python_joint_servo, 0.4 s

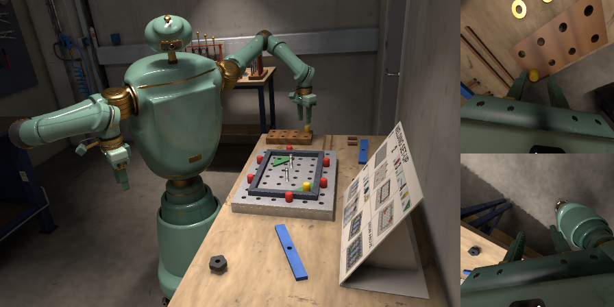R joints 88 84 -67 131 -126 121 96, 365 -359 172, 1 0 -100, -100 1 -1, 50. L joints 58 118 -71 124 117 -75 -68, 264 523 96, -1 -1 -100, -99 11 1, 44. Torso joints 260. Base. Camera 1358 -591 674, -77 49 -42, 57 81 -10
right.servo_j([1.528, 1.465, -1.162, 2.290, -2.208, 2.118, 1.681])
right.gripper.move(0.050)
left.servo_j([1.019, 2.068, -1.232, 2.161, 2.050, -1.317, -1.184])
left.gripper.move(0.044)
torso.move(0.260)
base.move(0.000, 0.000, 0.000)

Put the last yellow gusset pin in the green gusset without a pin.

right.servo_j([1.528, 1.463, -1.162, 2.290, -2.209, 2.119, 1.681])
left.servo_j([1.016, 2.051, -1.232, 2.140, 2.048, -1.317, -1.190])
